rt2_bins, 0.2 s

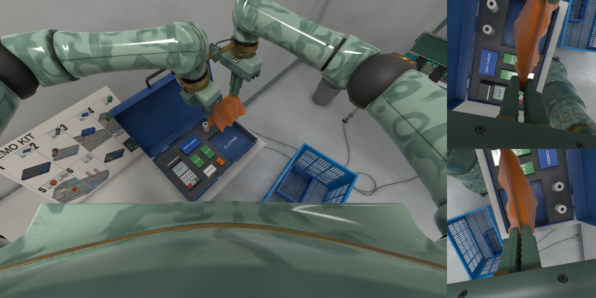R 496 -35 333, -12 12 -99, 71 70 0, 3. L 420 48 335, 13 -12 -99, -70 -71 -1, 8. Base. Head 0 63. Camera 84 0 742, 45 0 -89, 0 -100 0

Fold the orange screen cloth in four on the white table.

0 128 128 128 128 128 128 243 128 128 128 128 128 128 242 128 128 128 128 128
